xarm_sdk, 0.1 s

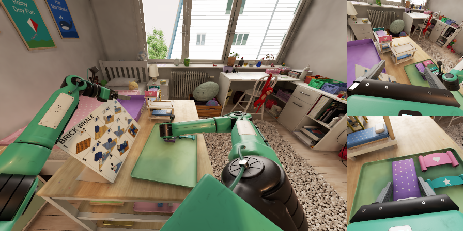R 555 -483 26, 42 -58 -70, -81 -59 1, 71. L 733 -276 320, 10 -88 -47, -99 -12 1, 110. Base. Head -45 34. Camera 107 -55 581, 59 -59 -55, -71 -71 0
right.set_servo_cartesian([555.3, -482.6, 26.0, 179.5, -45.7, -53.7])
right.set_gripper_position(549)
left.set_servo_cartesian([732.6, -275.8, 319.5, 179.2, -61.9, -82.6])
left.set_gripper_position(850)
base.move(0.0, 0.0, 0.0)
head.move(-45.0, 33.9)

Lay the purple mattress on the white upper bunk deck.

right.set_servo_cartesian([555.3, -482.6, 28.2, 179.5, -45.6, -53.7])
right.set_gripper_position(473)
left.set_servo_cartesian([732.6, -276.0, 319.7, 179.2, -61.9, -82.6])
head.move(-44.9, 33.9)
